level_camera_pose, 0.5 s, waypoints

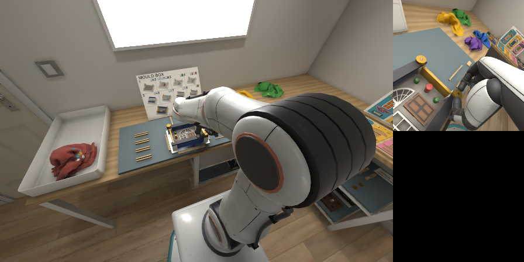R 55 586 507, 0 100 1, 85 0 53, 8, tips 25 47 154, 25 87 156, 9 64 89, -14 61 80, -32 60 72. Base. Camera 669, 0 73 68, 100 0 0
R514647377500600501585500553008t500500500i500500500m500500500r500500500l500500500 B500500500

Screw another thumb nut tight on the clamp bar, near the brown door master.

R512647377500600500583499445000t501504498i500495498m500500501r500500501l501500500
